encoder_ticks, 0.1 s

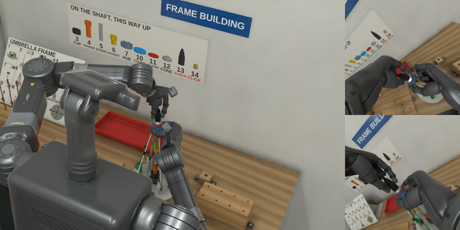R joints 31 9 -41 107 -3 -48 109, 547 74 281, 41 88 -26, 91 -42 0, 22, tips 15 21 124, 15 72 125, 6 45 62, -11 43 56, -22 42 51. L joints 103 30 -91 97 65 -80 70, 548 80 329, -2 0 -100, -100 0 2, 0, tips 3 -38 125, 27 -58 126, 7 -45 69, -10 -41 61, -21 -40 56. Torso joints 280. Base. Camera -572 -457 1247, 74 32 -59, 44 -90 6
2406,2148,1577,3261,2012,1502,3284,22,15,21,124,15,72,125,6,45,62,-11,43,56,-22,42,51,3215,2385,1018,3157,2793,1139,2845,0,3,-38,125,27,-58,126,7,-45,69,-10,-41,61,-21,-40,56,280,0,0,2048

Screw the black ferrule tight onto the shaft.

2406,2148,1577,3261,2011,1502,3284,7,15,34,122,16,58,123,6,45,62,-11,43,55,-21,41,52,3214,2385,1018,3158,2793,1139,2845,2,1,-35,125,29,-60,125,7,-45,69,-10,-41,60,-22,-40,55,280,0,0,2048
